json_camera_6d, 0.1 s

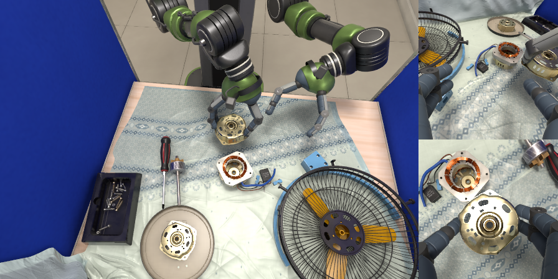R 58 -33 621, -14 73 67, -94 -31 15, 67, tips 0 -42 144, 12 43 146, -12 43 146. L 205 -48 600, -48 87 12, -82 -50 29, 96, tips 0 57 145, 12 -55 147, -12 -56 147. Camera 641, -4 -45 -89
{"right": {"position": [0.058, -0.033, 0.621], "rotation": [-0.320, 0.605, -0.729, -0.937, -0.313, 0.152], "gripper": 0.067, "thumb": [0.000, -0.042, 0.144], "index": [0.012, 0.043, 0.146], "middle": [-0.012, 0.043, 0.146]}, "left": {"position": [0.205, -0.048, 0.600], "rotation": [-0.316, -0.041, -0.948, -0.817, -0.496, 0.293], "gripper": 0.096, "thumb": [0.000, 0.057, 0.145], "index": [0.012, -0.055, 0.147], "middle": [-0.012, -0.056, 0.147]}}

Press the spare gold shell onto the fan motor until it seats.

{"right": {"position": [0.063, 0.023, 0.595], "rotation": [-0.218, 0.625, -0.749, -0.972, -0.211, 0.107], "gripper": 0.053, "thumb": [0.000, -0.003, 0.133], "index": [0.012, 0.009, 0.139], "middle": [-0.012, 0.009, 0.139]}, "left": {"position": [0.205, -0.048, 0.600], "rotation": [-0.316, -0.041, -0.948, -0.817, -0.496, 0.293], "gripper": 0.095, "thumb": [0.000, 0.057, 0.145], "index": [0.012, -0.056, 0.146], "middle": [-0.012, -0.055, 0.146]}}
